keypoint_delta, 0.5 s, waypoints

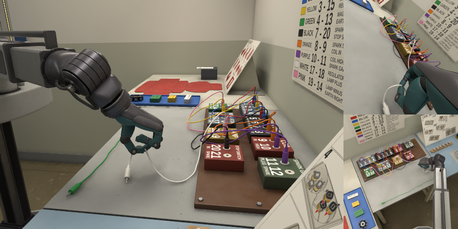R -68 269 545, -1 100 -1, 90 1 43, 0, tips 18 41 102, 20 51 102, 7 33 70, -8 29 64, -17 31 57. Base. Camera 314, -1 30 95, 100 2 0

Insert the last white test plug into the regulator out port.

R516531519501501501501500501t501509494i502491493m500499500r500500499l500500501 B500500500
